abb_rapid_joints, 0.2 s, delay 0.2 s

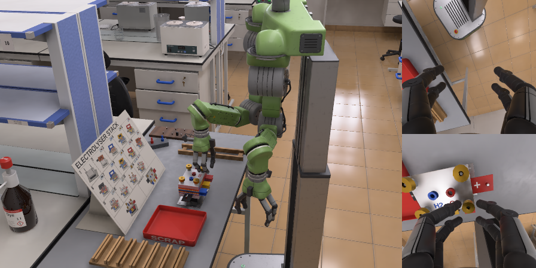R joints -44 -21 47 90 76 -161 -132, 307 41 121, -7 2 -100, -35 -94 0, 26, tips 18 -21 146, 18 21 147, -18 21 147, -18 -21 147. L joints 78 -66 55 118 52 -138 -59, 113 347 131, 0 0 -100, -83 56 0, 93, tips 18 54 147, 18 -54 147, -18 -55 146, -18 55 147. Torso joints 829. Base. Camera 180 1517 1076, 8 -88 -48, -100 -8 -4
T_ROB_R: MoveAbsJ [-43.7,-21.0,46.6,90.0,75.6,-161.1,-132.3], vmax, fine, tool0;
T_ROB_R: g_MoveTo 26.1;
T_ROB_R: Set_thumb [18.1,-20.8,146.3];
T_ROB_R: Set_index [18.4,21.3,146.9];
T_ROB_R: Set_middle [-18.4,20.9,146.8];
T_ROB_R: Set_ring [-18.4,-21.0,147.0];
T_ROB_L: MoveAbsJ [77.7,-65.9,55.4,118.1,52.2,-137.6,-59.4], vmax, fine, tool0;
T_ROB_L: g_MoveTo 92.6;
T_ROB_L: Set_thumb [18.4,54.2,146.6];
T_ROB_L: Set_index [18.4,-54.4,146.7];
T_ROB_L: Set_middle [-18.4,-54.6,146.5];
T_ROB_L: Set_ring [-18.4,54.8,146.5];
Set_torso [828.8];
Set_base [0.0,0.0,0.0];

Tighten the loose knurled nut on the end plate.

T_ROB_R: MoveAbsJ [-44.7,-22.2,48.1,89.5,78.1,-164.9,-152.2], vmax, fine, tool0;
T_ROB_R: Set_thumb [18.1,-21.5,146.1];
T_ROB_R: Set_middle [-18.4,20.7,146.8];
T_ROB_R: Set_ring [-18.4,-20.5,146.6];
T_ROB_L: MoveAbsJ [77.7,-65.9,55.4,118.1,52.2,-137.6,-59.3], vmax, fine, tool0;
T_ROB_L: g_MoveTo 92.9;
T_ROB_L: Set_thumb [18.4,54.1,146.6];
T_ROB_L: Set_index [18.4,-54.9,146.6];
T_ROB_L: Set_middle [-18.4,-55.1,146.4];
T_ROB_L: Set_ring [-18.4,55.5,146.4];
